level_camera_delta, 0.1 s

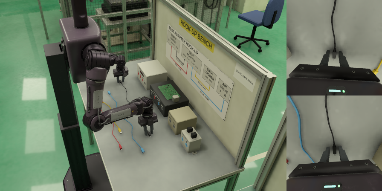R 39 1222 1195, 8 98 -19, 92 0 39, 29. L -174 1222 1755, -7 98 19, -94 0 -33, 29. Base. Camera 1237, 0 61 79, 100 0 0

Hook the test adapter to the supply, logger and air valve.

R500500501500500499471 L500500500500500500471 B500500500
